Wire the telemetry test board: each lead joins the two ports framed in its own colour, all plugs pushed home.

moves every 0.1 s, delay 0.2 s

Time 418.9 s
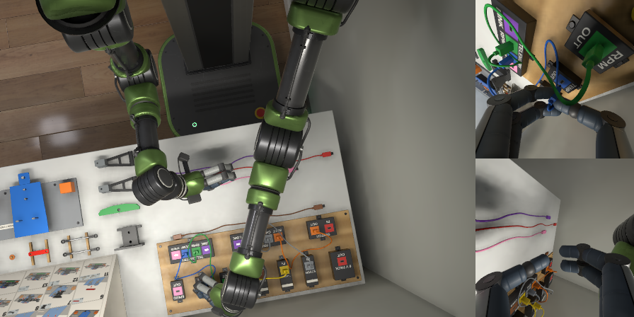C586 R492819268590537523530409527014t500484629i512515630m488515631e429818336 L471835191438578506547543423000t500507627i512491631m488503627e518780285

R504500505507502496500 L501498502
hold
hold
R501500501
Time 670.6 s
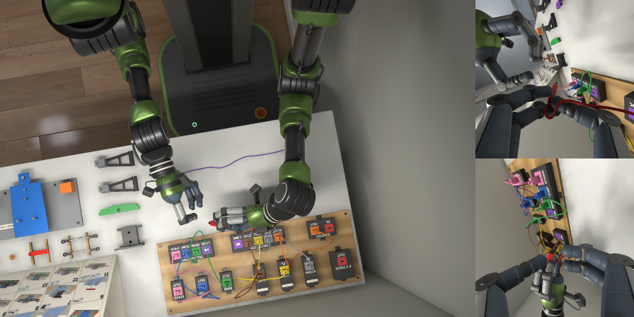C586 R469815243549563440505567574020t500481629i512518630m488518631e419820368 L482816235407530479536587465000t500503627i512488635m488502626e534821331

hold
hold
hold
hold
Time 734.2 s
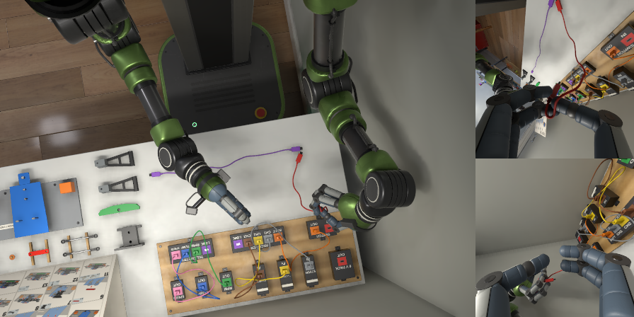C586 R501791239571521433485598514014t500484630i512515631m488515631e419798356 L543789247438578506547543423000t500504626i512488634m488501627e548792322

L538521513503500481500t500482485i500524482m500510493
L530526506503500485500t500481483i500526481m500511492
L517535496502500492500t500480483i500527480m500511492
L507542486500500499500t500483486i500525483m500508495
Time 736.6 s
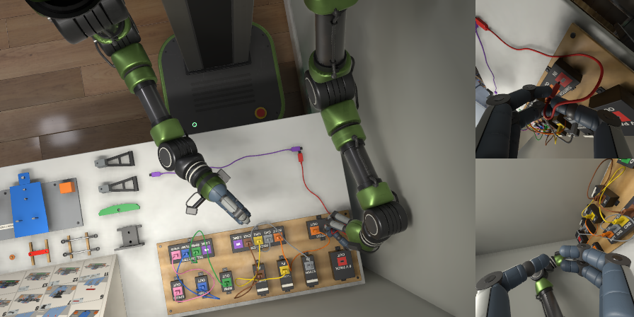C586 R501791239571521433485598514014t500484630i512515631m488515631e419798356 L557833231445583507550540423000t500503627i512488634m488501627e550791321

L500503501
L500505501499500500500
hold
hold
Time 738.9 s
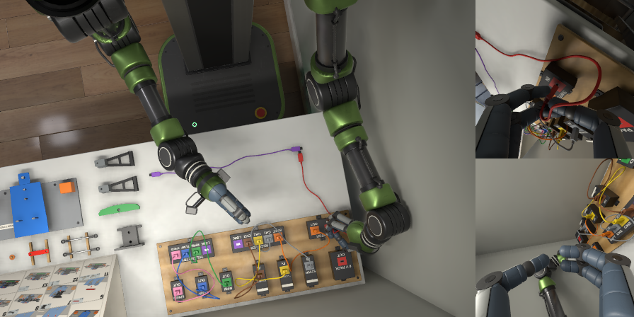C586 R501791239571521433485598514014t500484630i512515631m488515631e419798356 L558836230444582509543538418000t500501624i512486634m488504625e551790320

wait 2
L498508502
L499508502t500484487i500528482
L499506502500499500500t500491493i500524484m500502497
L499504502500498500500t500506502i500510492m500489503
L499503502t500517507i500500496m500480506
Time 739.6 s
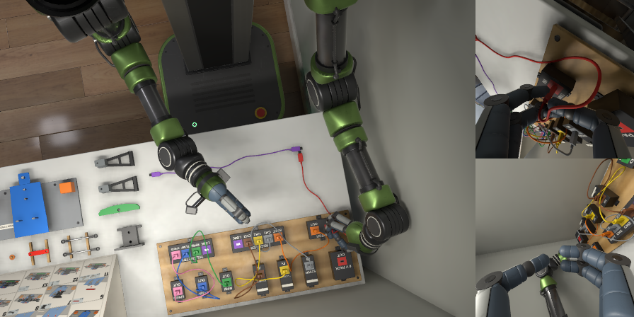C586 R501791239571521433485598514014t500484630i512515631m488515631e419798356 L558838230444582509543538418000t500500623i512485634m488505624e551790320

L499501502500498501500t500518507i500498497m500481506
Li500497498
Lm500486505
Lm500490503
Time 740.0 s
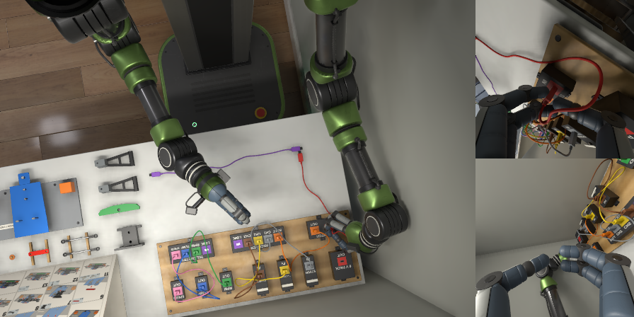C586 R501792239571521433485598514014t500484630i512515631m488515631e419798356 L558838230444582508544538419005t500511627i512483632m488495626e551791320

L500497501m500495501
L500495501500500499500i500501500m500500501
L500492502m500502500
L500485505500500497500i500501501
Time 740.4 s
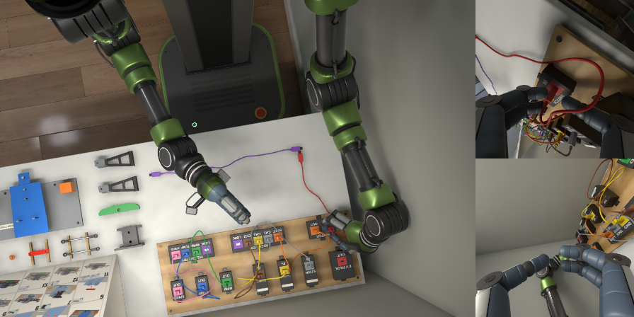C586 R501791239571521433485598514014t500484630i512515631m488515631e419798356 L557838230443582508544539419019t500518629i512482630m488481631e551791321

L500477508500499496500
L501468509
L500462510501500497500
L497460515
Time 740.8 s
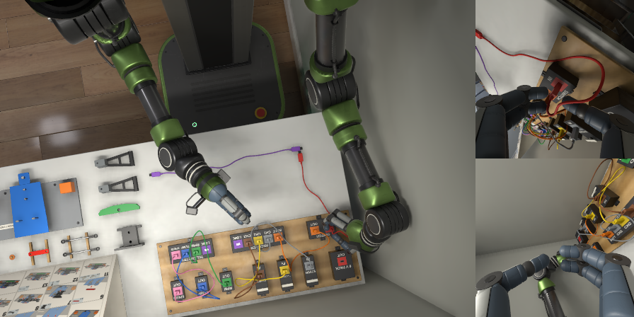C586 R501791239571521433485598514014t500484630i512515631m488515631e419798356 L558834231446584508546537419019t500518630i512483631m488482631e550791322

L491460522
L484463532
L478465540500500500500
L478471539
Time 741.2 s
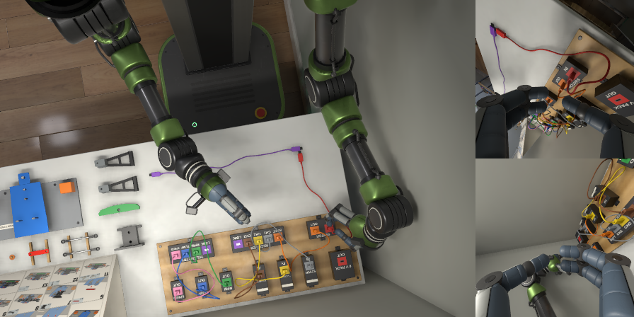C586 R501791239571521433485598514014t500484630i512515631m488515631e419798356 L557821236448585508547537420019t500519630i512483631m488482631e549792323

L482478532
L489487519
L495494509
hold
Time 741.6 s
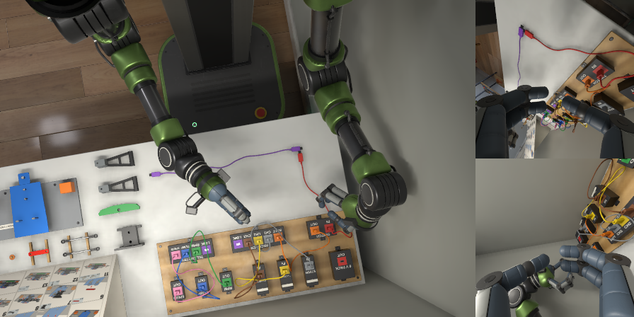C586 R501791239571521433485598514014t500484630i512515631m488515631e419798356 L550811248448585508548536420019t500519630i512483631m488482631e546795331

hold
hold
hold
R496505504504501499500 L497503509499502497500t500501500i500498500m500499500
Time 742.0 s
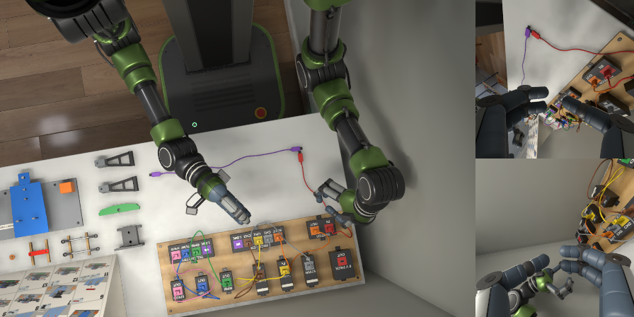C586 R501792239571521433485598514014t500484630i512515631m488515631e419798356 L549810250448585508547537420019t500519630i512483631m488482631e545796332

R492512506509502498500 L494508517498505494500
R486522509515503497500 L488515530496509490500
R482529512519504496500 L484519539494513487500
R479533513521504495500 L482523546493515485500
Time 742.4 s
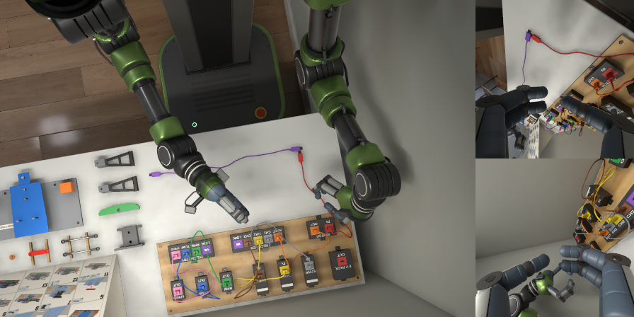C586 R500794240570524433486597521014t500484630i512515631m488515631e418797357 L548811253452587509546534418020t500519630i512482631m488482631e544796335

R480533513521505495500 L482524547493515484500
R484526510517504496500 L482524547493515484500
R489518507512503497500 L483525547493515484500
R494510504 L484528544493515484500
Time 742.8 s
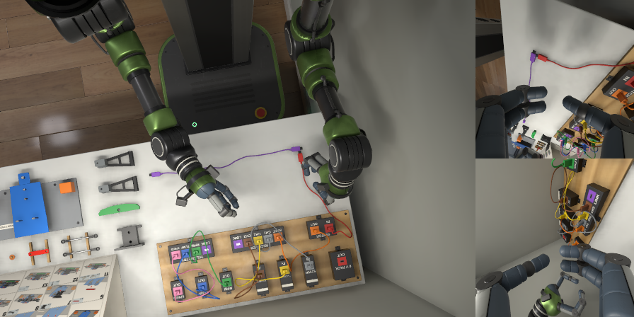C586 R493805244569536437493590543014t500484630i512515631m488515631e416796363 L543819268469595508536520409021t500519630i512481631m488481631e538800353

L485531540493514485500
R499501501501500500500 L488534533493514486500
L491534526494512487500
L494527517496509491500
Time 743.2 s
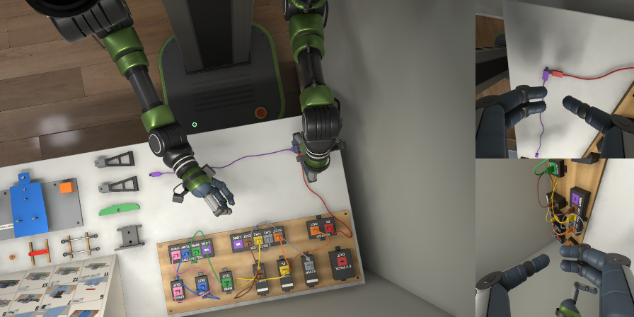C586 R491809245568540439495586550014t500484630i512515631m488515631e415795366 L537829282489599504523507403021t500519630i512481631m488481631e535798376

L496517510498506494500
L498508504
hold
hold
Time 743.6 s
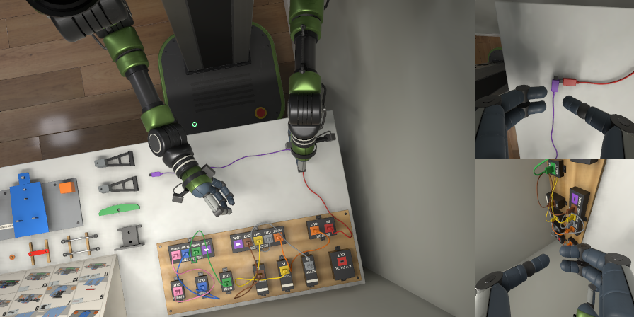C586 R491809245568540439495586551014t500484630i512515631m488515631e415795366 L536838287500600500513500401021t500519630i512481631m488481631e538794389

hold
L498508501499498500500
L496517501499497500500
L496522501500497500500
L497521500500497500500
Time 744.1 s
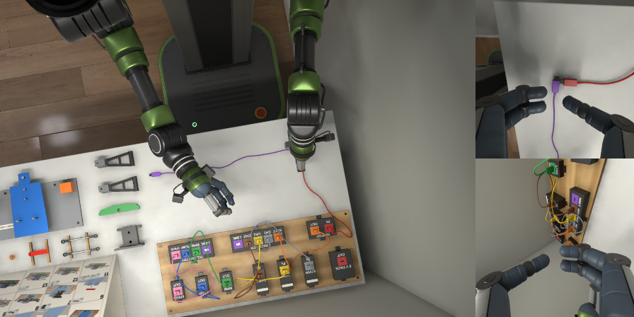C586 R491809245568540439495586551014t500484630i512515631m488515631e415795366 L535839287500600500512500401021t500519630i512481631m488481631e539794390

L499516500
L500511500
L504506501
L507502501
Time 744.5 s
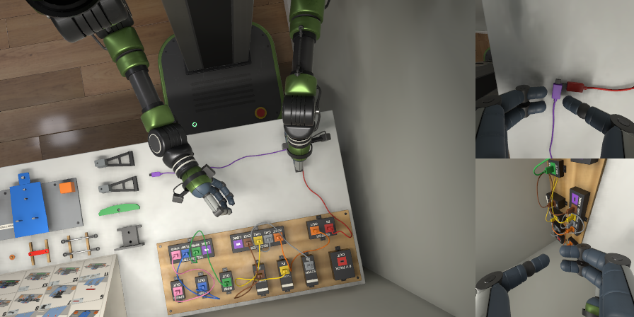C586 R491809245568540439495586551014t500484630i512515631m488515631e415795366 L534846287500600500516500401021t500519630i512481631m488481631e540794390

L508501502
L506500501
L503501501
L500501500
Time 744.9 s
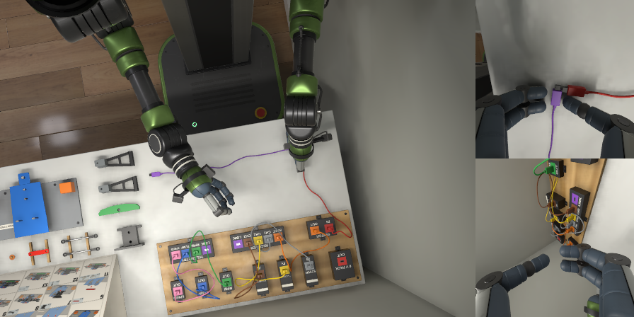C586 R491809245568540439495586551014t500484630i512515631m488515631e415795366 L536847288500600500516500401021t500519630i512481631m488481631e539794391

L499502501
L499502501
hold
hold
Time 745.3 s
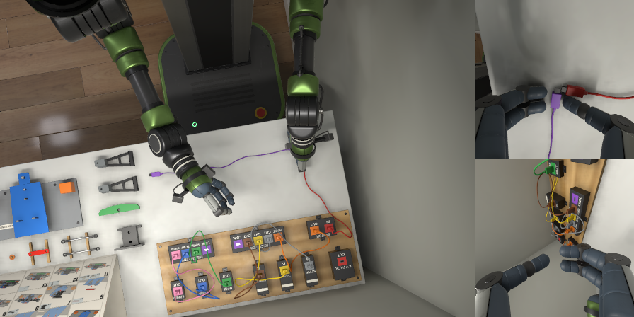C586 R491809245568540439495586551014t500484630i512515631m488515631e415795366 L537848288500600500516500401021t500519629i512481631m488481631e539794391

Lt500496501i500505500m500506500
L500502501
Lt500496501i500505500
Lt500495500i500505499m500506499
Lt500495500i500505499m500506499
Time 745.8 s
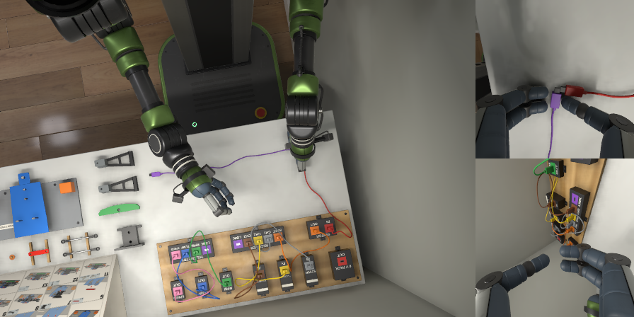C586 R491809245568540439495586551014t500484630i512515631m488515631e415795366 L537848287500600499516499401015t500516629i512484631m488485631e539794391

Lt500501500i500502499m500501499
Lt500499499m500501499
Lt500497498i500503499m500503498
Lt500494497i500504498m500504497
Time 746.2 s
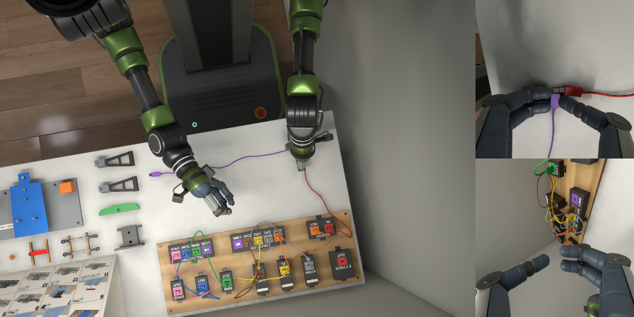C586 R491809245568540439495586551014t500484630i512515631m488515631e415795366 L537848287500600499516499401009t500514629i512487631m488488631e539794391

Lm500504498
Lt500495498
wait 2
R501499500497500503500 Lt500493496i500505497m500506497
R501498500494500506500 L500502501t500491495i500507496m500507496
R502497499489500510500
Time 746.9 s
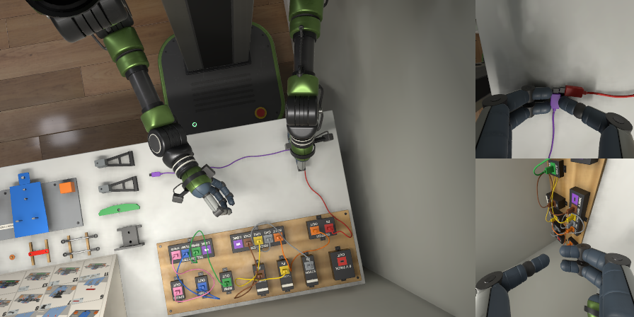C586 R491809245568540439495586551014t500484630i512515631m488515631e415795366 L537848287500600500516500401008t500513628i512488630m488488630e539794391

R502497499485500513500
R503497499483500515500 Lt500492496m500507497
R503496499482500515500
R503496499482500515500
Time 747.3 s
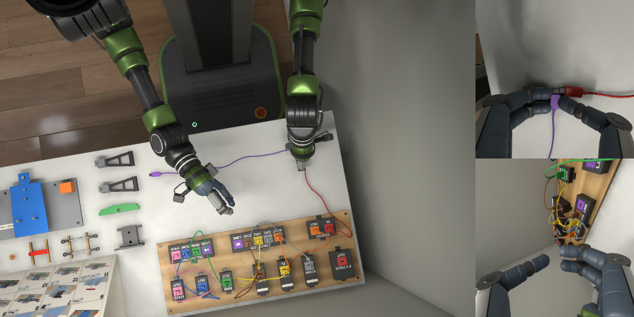C586 R491808245564540435486590541014t500484630i512515631m488515631e415795365 L537848287500600500516500401007t500513628i512488630m488489630e539794391

R503496499482500515500
R503496499482500515500
R503497499482500515500
R503497499482500515500
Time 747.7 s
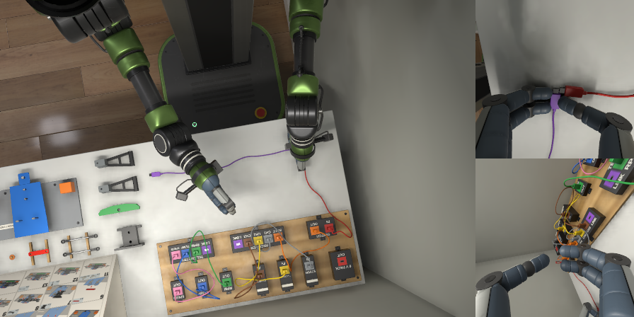C586 R492807244557535426468593519014t500484630i512515631m488515631e414795364 L537848287500600500516500401007t500513628i512488630m488489630e539794391

R503497499482499515500
R503496499482499515500
R503497499482499515500
R503497499482500515500
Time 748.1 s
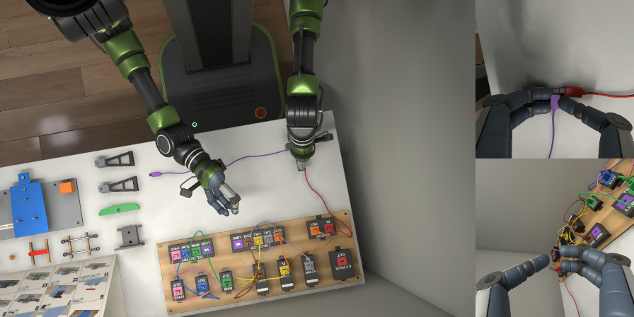C586 R493806243551528419452588500014t500484630i512515631m488515631e414795363 L537848287500600500516500401007t500513628i512488630m488489630e539794391

R503497499481500515500
R503497499481499514500
R503498499482499514500
R503498499482499514500
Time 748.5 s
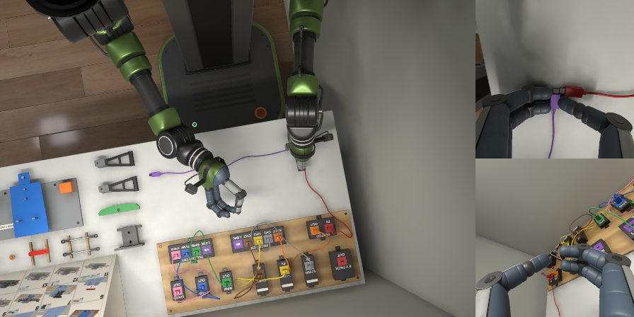C586 R494805243548520414439578484014t500484630i512515631m488515631e415796362 L537848287500600500516500401007t500513628i512488630m488489630e539794391

R503497499482499514500
R503498499482499514500
R503498499482498514500
R503498499482498514500
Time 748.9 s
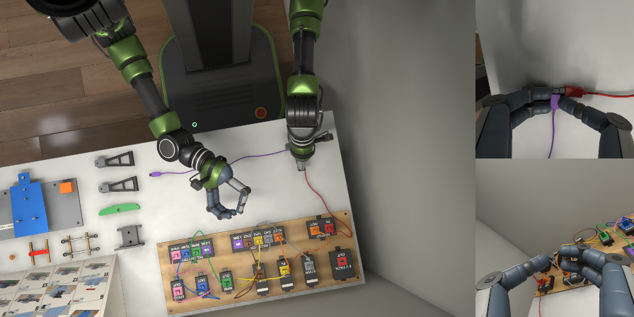C586 R495803242546507412427559466014t500484630i512515631m488515631e416796361 L537848287500600500516500401007t500513628i512488630m488489630e539794391

R503498499482498514500
R503498500482498513500
R503498500482498513500
R503499500482498513500
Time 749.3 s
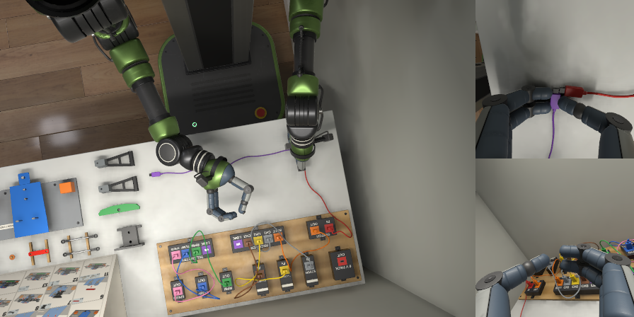C586 R496803242548495412420538454014t500484630i512515631m488515631e418797359 L537848287500600500516500401007t500513628i512488630m488489630e539794391

R503499499482497513500
R503499499481497513500
R503499499481496513500
R503500500481496514500
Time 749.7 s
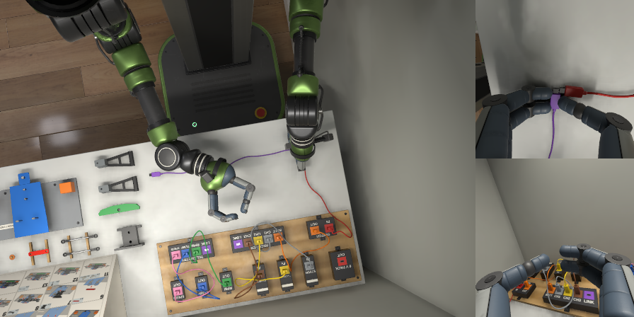C586 R497802241551486415417518447014t500484630i512515631m488515631e420797357 L537848287500600500516500401007t500513628i512488630m488489630e539794391

R503500500481496514500
R503500500481496514500
R503501499481496513500 L500500501
R504500499481495513500 L500498501
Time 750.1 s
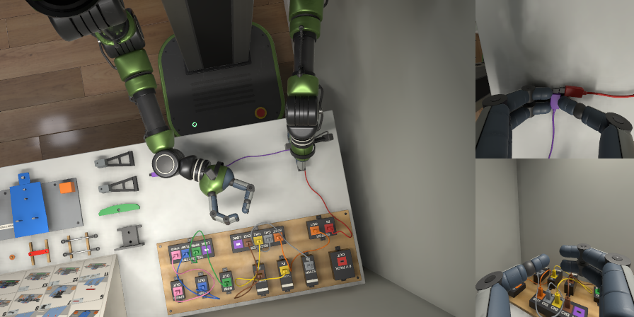C586 R498802241559474423419489442014t500484630i512515631m488515631e422798354 L537848287500600500516500401007t500513628i512488630m488489630e539794391

R504501499481494513500 L500495501
R503501500482494513500 L499492501
R503501500482494513500 L499488501
R502501500482494513500 L499482500499500501500t500493497i500507496m500508496
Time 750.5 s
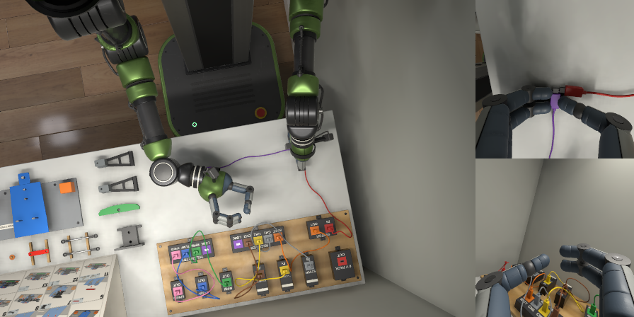C586 R500802241567468434426464443014t500484630i512515631m488515631e424799350 L537847288500600500516500401007t500513628i512488630m488489630e539794391

R503501500482493513500 L498477498498498502500
R502502500483493512500 L496472493495495504500t500495498i500505499m500505498
R502503500483493512500 L492469488492491505500t500496498i500503500m500503499
R502502500486493511500 L492472487491490506500t500500505i500500505m500500504
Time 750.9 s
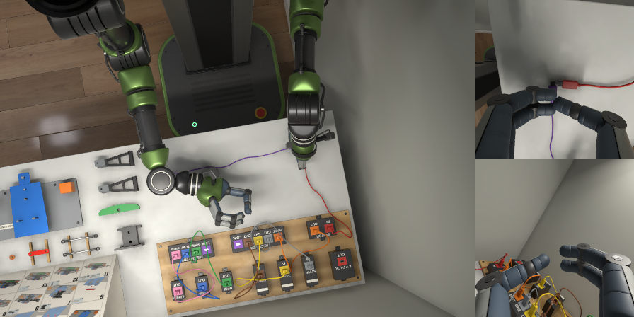C586 R501802241577465446437442448014t500484630i512515631m488515631e426799346 L536841287499600499517499402000t500506625i512494626m488495627e538794391

R501501500491496507500 L494482491493493504500i500501504
R501500500496498503500 Lt500500504m500500503
R500500501 Lt500498499i500502499m500503499
Lt500494496i500505497m500506497
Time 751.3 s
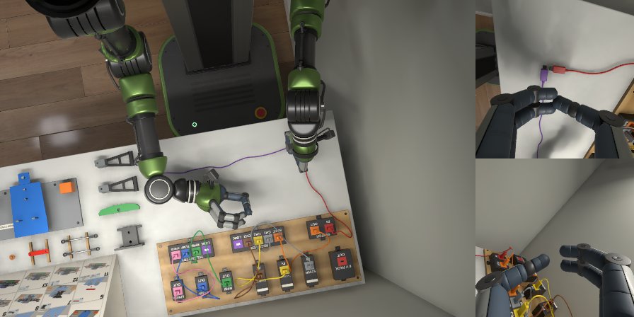C586 R502803241584467457448428454014t500484630i512515631m488515631e427800341 L534833283494599489527491404000t500506629i512495631m488495631e539794391

Lt500493495i500506496m500506496
Lt500496498i500503498m500503498
Lt500501501i500500501m500500501
Lt500501501m500500501
hold
Li500501499
Li500501499
